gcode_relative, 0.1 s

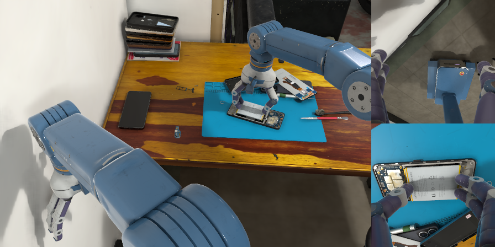R 712 -335 796, 2 1 -100, 90 43 2, 60, tips 0 -37 146, 12 39 147, -12 39 147. L 660 225 885, 0 0 -100, 0 -100 0, 126, tips 0 75 145, 12 -74 147, -12 -74 147. Camera 220 331 1533, 54 -45 -71, -65 -76 -1

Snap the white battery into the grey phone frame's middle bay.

T1 G91 G1 X1.9 Y-0.8 Z-1.7 A-0.3 B-0.3 C0.1 S45.2
